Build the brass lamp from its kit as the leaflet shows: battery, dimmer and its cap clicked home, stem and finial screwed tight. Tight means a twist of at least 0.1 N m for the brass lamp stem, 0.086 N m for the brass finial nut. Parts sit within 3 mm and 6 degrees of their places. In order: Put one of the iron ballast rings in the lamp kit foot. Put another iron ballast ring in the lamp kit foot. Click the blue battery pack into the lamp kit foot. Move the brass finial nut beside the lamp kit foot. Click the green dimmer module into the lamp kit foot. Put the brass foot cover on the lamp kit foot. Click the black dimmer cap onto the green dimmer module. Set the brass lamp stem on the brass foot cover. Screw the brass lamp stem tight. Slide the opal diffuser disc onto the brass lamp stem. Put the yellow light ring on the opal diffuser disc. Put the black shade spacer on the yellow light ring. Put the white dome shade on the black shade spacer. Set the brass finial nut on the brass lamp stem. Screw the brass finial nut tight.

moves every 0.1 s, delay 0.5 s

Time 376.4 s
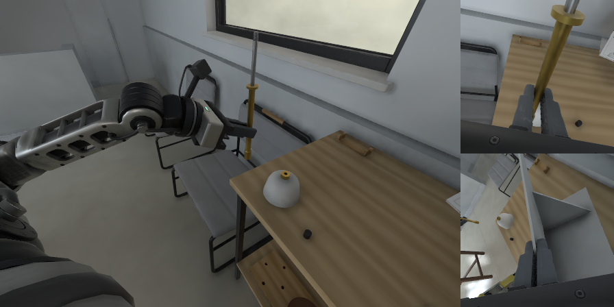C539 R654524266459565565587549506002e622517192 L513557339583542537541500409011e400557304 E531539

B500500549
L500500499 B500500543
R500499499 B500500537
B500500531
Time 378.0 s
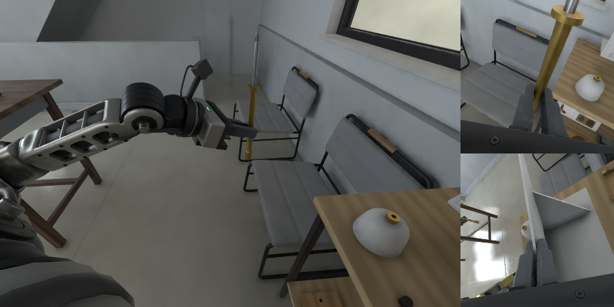C539 R654524266460565565587549505002e622517192 L514557339583542537541500409011e401557304 E531539

E385499
E361499
E345499
E335498
E334498
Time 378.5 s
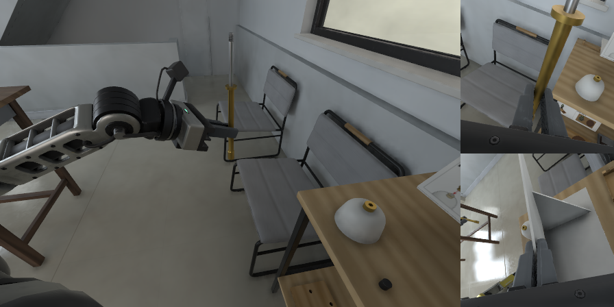C539 R647524286451565558585549517002e626517208 L498557340577542548553500415011e392557290 E523539

E341498
E356499
E377499
E405499
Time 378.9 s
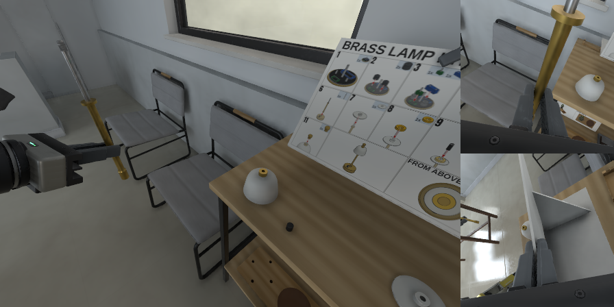C538 R579524365425565515556549567002e611517291 L429557313530542586594500467011e377557208 E484539

E437499
hold
hold
hold
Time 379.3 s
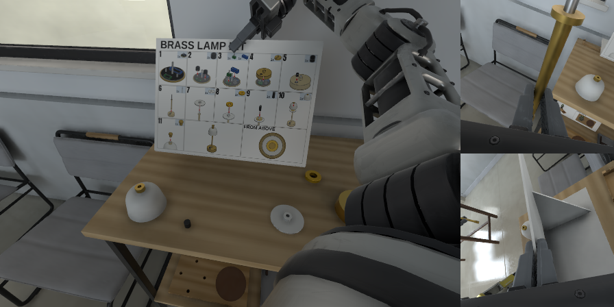C538 R491524385429565472510549587002e558517341 L394557260479542588597500524011e408558143 E451538

hold
hold
hold
hold
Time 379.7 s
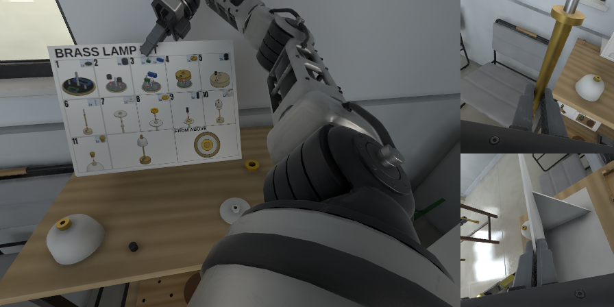C538 R448524376440565453486549586002e525517352 L390557229455542579587500550011e435558121 E435538

R498510502
R495521504499499500500
R494529505
R494531504
R497531502500499499500
R499528501
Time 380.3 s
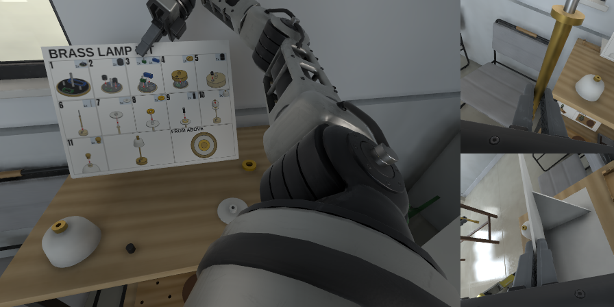C538 R447526376440565453485549586002e525518352 L390557229455542579587500550011e435558121 E435538

R500522500
R501516500
R500510500
R500507500
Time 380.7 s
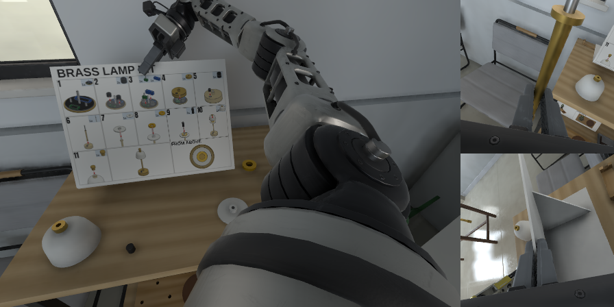C538 R445537378440564452484549586002e524521353 L390557229455542579587500550011e435558121 E435538

R500506499
R501505499
R501505500
R501505500
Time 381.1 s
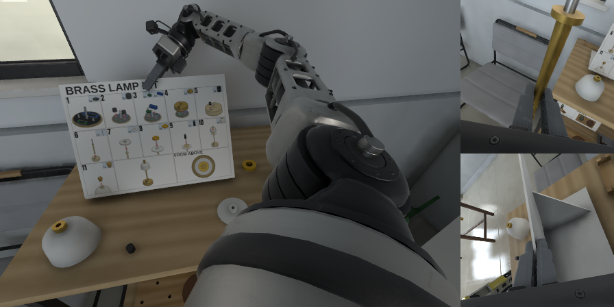C538 R445547378441565452484549586002e526525353 L390557229455542579587500550011e435558121 E435538

hold
R500502500
hold
hold
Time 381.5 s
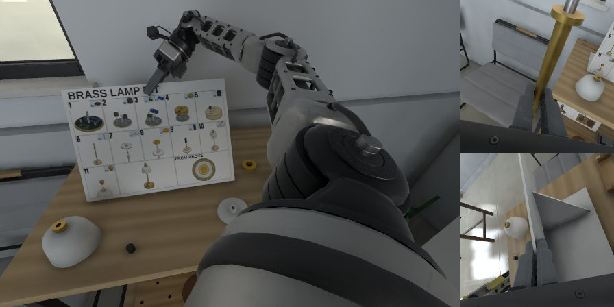C538 R445549378441564452484549586002e527526353 L389557229455542579587500550011e435558121 E435538

R500499500499500500500
hold
hold
R500499500500500500500
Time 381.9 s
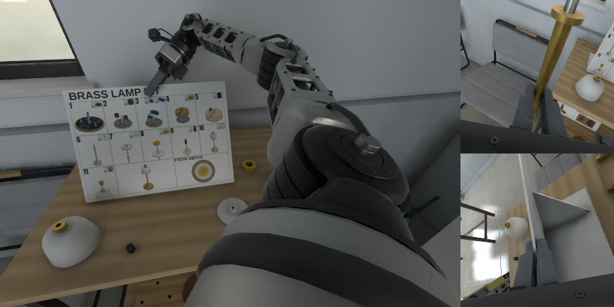C538 R445550378440564451484550585002e527526353 L389557229455542579587500550011e435558121 E435538

R500500500500500500531
hold
hold
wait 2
R499492504501500499500
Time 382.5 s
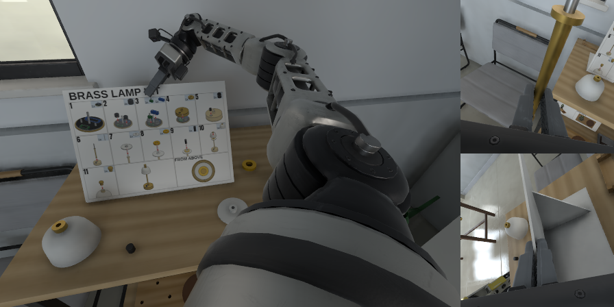C538 R445550378440564451484550585002e527526353 L390557229455542579587500550011e435558121 E435538

R498482510
R497475513501500500500
R497474514501500500506
R498474506501499500500
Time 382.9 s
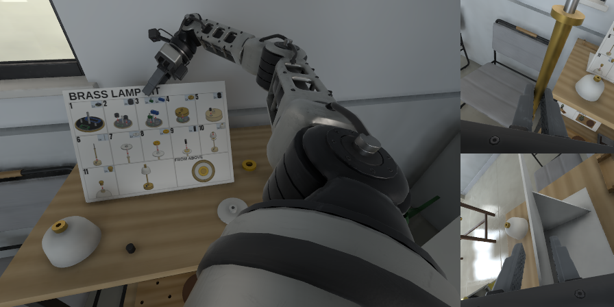C538 R445550378440564451484550585033e527526353 L390557229455542579587500550011e435558121 E435538

R498474495502498500500
R500475481504497500500
R501477467505495500500
R501482456505495500500
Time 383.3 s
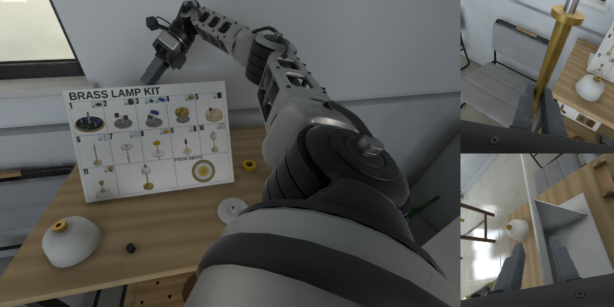C538 R444541383441565452484549586038e518522353 L389557229455542579587500550011e435558121 E435538

R500487450505495500500
R501492448505494500500
R501495448505494501500
R501498448505494501500
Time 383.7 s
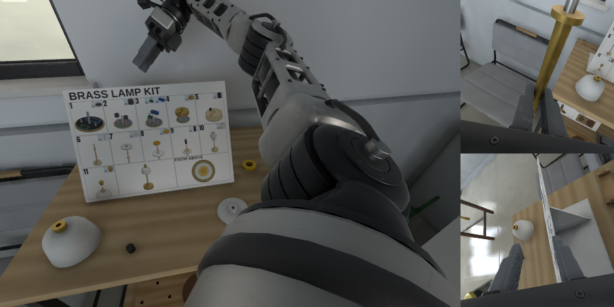C538 R444531378443567452481546587039e518518352 L390557229455542579587500550011e435558121 E435538

R501500447504494501500e513499498
R500501447504494501500e510497498
R500502447505494501500e504498499
R500505449505494501500
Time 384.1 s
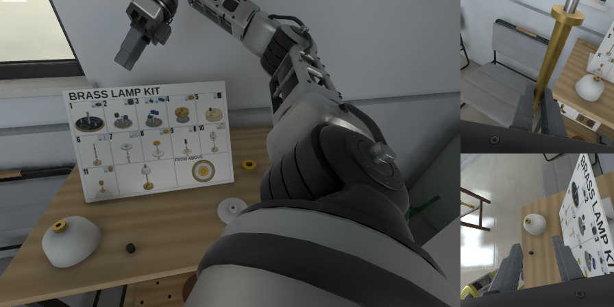C538 R444526357446571454474538589039e529520352 L389557229455542579587500550011e435558121 E435538

R501508451504494501500
R501516457504494501500
R500526463504495501500
R500536470504495501500
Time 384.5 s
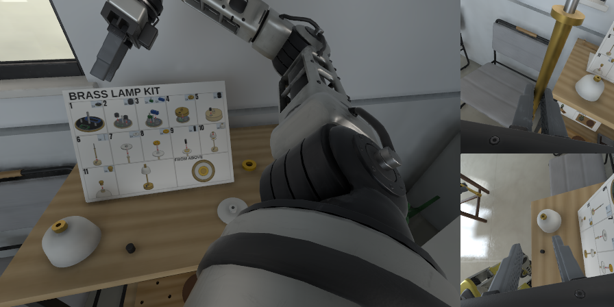C538 R444527332450574455465530589039e535520352 L389557229455542579587500550011e435558121 E435538

R501544476505494501500
R501549482505494501500
R501551486505494502500
R501551489505494502500
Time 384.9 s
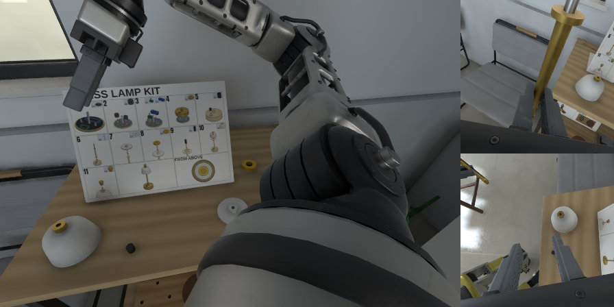C538 R444533314452576456458523588039e535521352 L390557229455542579587500550011e435558121 E435538

R501551492505495502500
R501552495505495502500
R501552496505494502500e498507501
R501551497504494502500e495505501
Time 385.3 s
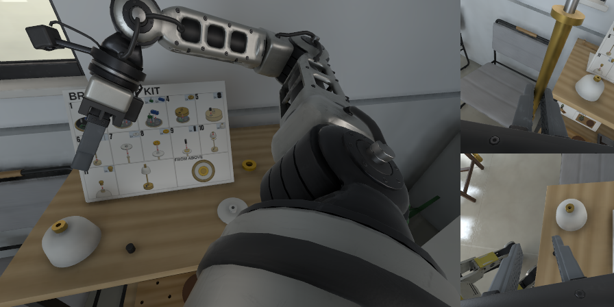C538 R444553305454579458450516585039e536525352 L390557229455542579587500550011e435558121 E435538

R500549498504495502500
R501545500504496502500
R501539500504496502500
R500530500503497501500
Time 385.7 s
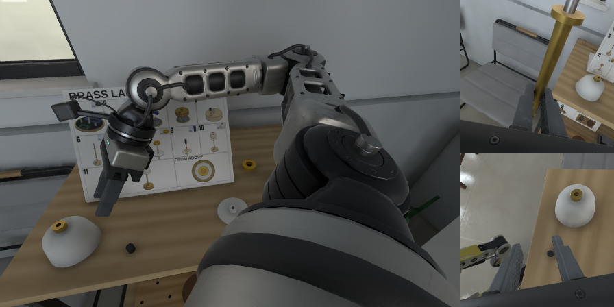C538 R445576302455580460443508582039e535529353 L390557229455542579587500550011e435558121 E435538

R500524500503497501500
R500514500
R501506500
hold
